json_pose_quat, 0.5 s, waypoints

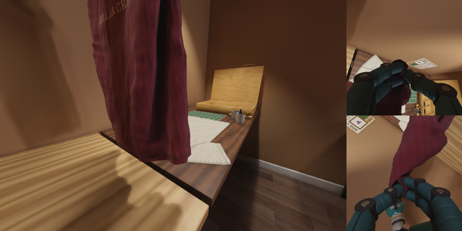R 413 -7 710, 64 55 -54, -75 32 -57, 0, tips 0 -8 146, 12 6 147, -12 7 147. L 643 269 708, 83 17 -52, 54 -45 71, 0, tips 0 6 142, 12 -8 145, -12 -7 145. Base. Head 0 14. Camera 202 0 288, 97 0 -24, 0 -100 0
{"right": {"position": [0.413, -0.007, 0.710], "rotation": [0.480, -0.583, 0.655, -0.010], "gripper": 0.000, "thumb": [0.000, -0.008, 0.146], "index": [0.012, 0.006, 0.147], "middle": [-0.012, 0.007, 0.147]}, "left": {"position": [0.643, 0.269, 0.708], "rotation": [0.188, 0.723, 0.489, 0.450], "gripper": 0.000, "thumb": [0.000, 0.006, 0.142], "index": [0.012, -0.008, 0.145], "middle": [-0.012, -0.007, 0.145]}, "base": [0.000, 0.000, 0.000], "head": [0.001, 0.244]}

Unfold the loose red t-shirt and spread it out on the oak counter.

{"right": {"position": [0.417, -0.008, 0.682], "rotation": [0.474, -0.585, 0.657, -0.010], "thumb": [0.000, 0.021, 0.128], "index": [0.012, -0.018, 0.135], "middle": [-0.012, -0.015, 0.135]}, "left": {"position": [0.645, 0.269, 0.679], "rotation": [0.186, 0.725, 0.490, 0.447], "thumb": [0.000, -0.012, 0.132], "index": [0.012, 0.008, 0.137], "middle": [-0.012, 0.010, 0.137]}, "head": [0.001, 0.241]}
